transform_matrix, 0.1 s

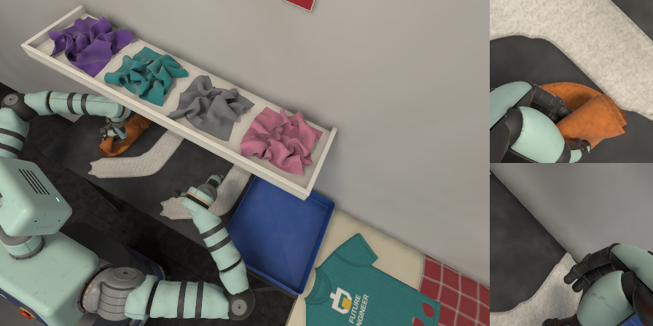R 524 -280 901, 8 0 -100, 100 0 8, 43, tips 13 12 104, 18 67 105, 3 68 105. L 509 179 862, -45 67 -59, -33 48 81, 10, tips 13 -29 103, 18 -51 105, 4 -52 105. Base. Camera 230 -444 1776, 45 12 -89, 46 -88 12
right matrix: 0.001 0.997 0.083 0.524 1.000 -0.001 0.004 -0.280 0.004 0.083 -0.997 0.901; gripper: 0.043; thumb: 0.013 0.012 0.104; index: 0.018 0.067 0.105; middle: 0.003 0.068 0.105
left matrix: -0.827 -0.330 -0.455 0.509 -0.562 0.484 0.671 0.179 -0.001 0.811 -0.585 0.862; gripper: 0.010; thumb: 0.013 -0.029 0.103; index: 0.018 -0.051 0.105; middle: 0.004 -0.052 0.105
base: 0.000 0.000 0.000

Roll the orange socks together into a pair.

right index: 0.018 0.068 0.105
left matrix: -0.822 -0.340 -0.456 0.509 -0.569 0.482 0.667 0.179 -0.007 0.808 -0.590 0.861; gripper: 0.007; thumb: 0.013 -0.031 0.104; index: 0.018 -0.050 0.105; middle: 0.004 -0.051 0.105
